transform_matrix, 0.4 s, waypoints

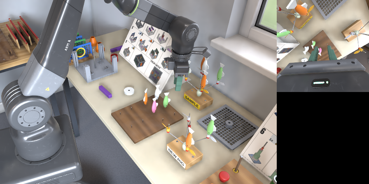R 587 37 955, 0 0 -100, -35 -94 0, 32. Base. Camera 168 -626 1548, 28 72 -64, 93 -36 1
matrix: 0.936 -0.352 0.001 0.587 -0.352 -0.936 -0.003 0.037 0.003 0.003 -1.000 0.955; gripper: 0.032
base: 0.000 0.000 0.000

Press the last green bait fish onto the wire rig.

matrix: 0.989 -0.150 0.000 0.583 -0.150 -0.989 -0.005 0.094 0.001 0.005 -1.000 0.923
